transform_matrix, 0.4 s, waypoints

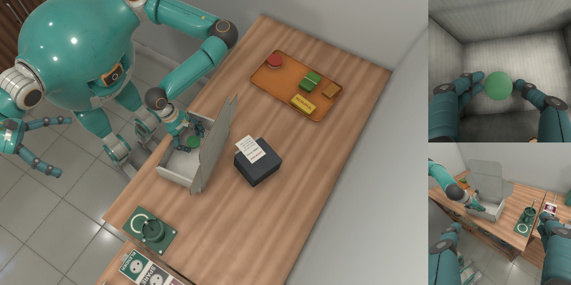R 362 -278 1125, 62 57 -53, 68 -74 0, 126, tips 0 -75 146, 12 74 147, -12 74 147. L 496 47 836, 43 15 -89, 16 -98 -9, 52, tips 0 35 146, 12 -33 147, -12 -35 147. Base. Camera 908 -279 1904, -30 31 -90, 74 67 -1
right matrix: 0.397 0.677 0.620 0.362 0.359 -0.736 0.574 -0.278 0.845 -0.005 -0.535 1.125; gripper: 0.126; thumb: 0.000 -0.075 0.146; index: 0.012 0.074 0.147; middle: -0.012 0.074 0.147
left matrix: 0.887 0.156 0.435 0.496 0.101 -0.984 0.148 0.047 0.451 -0.087 -0.888 0.836; gripper: 0.052; thumb: 0.000 0.035 0.146; index: 0.012 -0.033 0.147; middle: -0.012 -0.035 0.147
base: 0.000 0.000 0.000

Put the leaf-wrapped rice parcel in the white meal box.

left matrix: 0.887 0.156 0.435 0.496 0.101 -0.984 0.148 0.047 0.451 -0.087 -0.888 0.852; gripper: 0.065; thumb: 0.000 0.042 0.146; index: 0.012 -0.041 0.147; middle: -0.012 -0.042 0.147
